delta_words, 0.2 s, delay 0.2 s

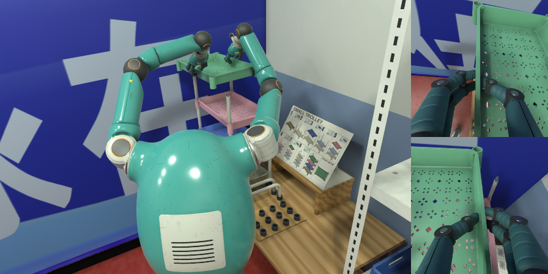R 97 387 1505, -22 71 67, 91 -11 41, 0, tips 0 -7 144, 12 12 145, -12 6 146. L -83 388 1380, -21 72 66, 91 -11 41, 0, tips 0 6 144, 12 -11 144, -12 -8 145. Base. Camera 1660, -5 48 88, 99 10 0

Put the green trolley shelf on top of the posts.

R right 59 down 13 away 24 cw 2t500535474i500473486m500466476 L right 51 down 11 away 25 cw 1t500466474i500526485m500529483
